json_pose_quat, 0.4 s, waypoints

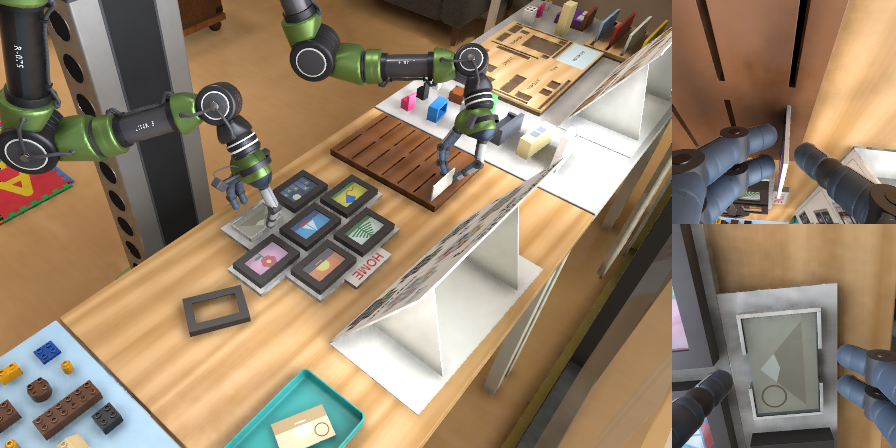R 315 -62 49, -1 0 -100, -100 4 1, 70, tips 0 -44 145, 12 44 147, -12 44 147. L 566 305 53, -3 -57 -82, 100 -5 0, 11, tips 0 15 145, 12 -13 147, -12 -13 147. Base. Camera 924 -625 839, -41 57 -71, 79 61 4
{"right": {"position": [0.315, -0.062, 0.049], "rotation": [0.004, 0.692, -0.722, -0.004], "gripper": 0.070, "thumb": [0.000, -0.044, 0.145], "index": [0.012, 0.044, 0.147], "middle": [-0.012, 0.044, 0.147]}, "left": {"position": [0.566, 0.305, 0.053], "rotation": [0.205, 0.690, 0.659, -0.216], "gripper": 0.011, "thumb": [0.000, 0.015, 0.145], "index": [0.012, -0.013, 0.147], "middle": [-0.012, -0.013, 0.147]}, "base": [0.000, 0.000, 0.000]}

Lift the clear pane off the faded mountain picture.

{"right": {"position": [0.315, -0.061, 0.036], "gripper": 0.043, "thumb": [0.000, -0.031, 0.144], "index": [0.012, 0.033, 0.146], "middle": [-0.012, 0.033, 0.146]}, "left": {"gripper": 0.000, "thumb": [0.000, 0.007, 0.146], "index": [0.012, -0.005, 0.147], "middle": [-0.012, -0.005, 0.147]}}
